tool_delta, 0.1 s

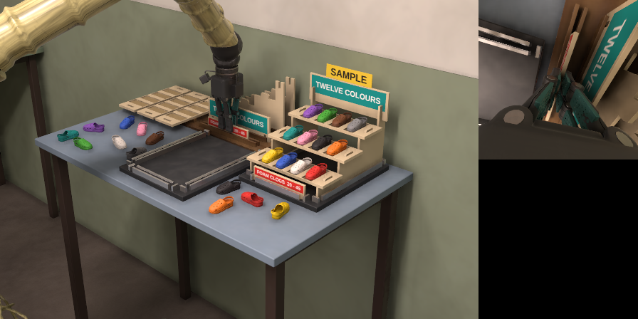R -44 747 1821, 0 100 0, 70 0 72, 5. Base. Camera 793, -1 43 90, 100 2 0

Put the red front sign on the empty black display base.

R500500497500500500495 B500500500
